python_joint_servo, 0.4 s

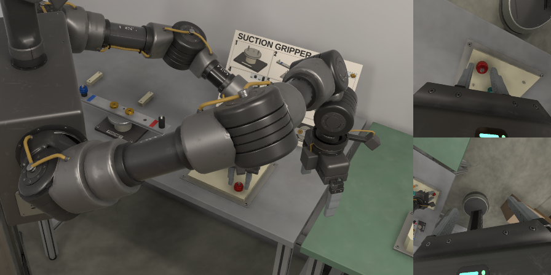R joints 126 25 -126 89 -72 32 148, 574 -268 418, 0 0 -100, 0 -100 0, 110. L joints 72 9 -105 63 -66 -7 19, 558 126 41, -1 0 -100, -82 57 1, 38. Torso joints 941. Base. Camera 104 -1017 1311, 22 71 -67, 96 -26 3
right.servo_j([2.195, 0.441, -2.204, 1.549, -1.249, 0.564, 2.590])
right.gripper.move(0.110)
left.servo_j([1.262, 0.164, -1.836, 1.092, -1.158, -0.123, 0.331])
left.gripper.move(0.038)
torso.move(0.941)
base.move(0.000, 0.000, 0.000)

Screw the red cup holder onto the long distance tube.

left.servo_j([1.243, 0.154, -1.845, 1.057, -1.136, -0.122, 0.310])
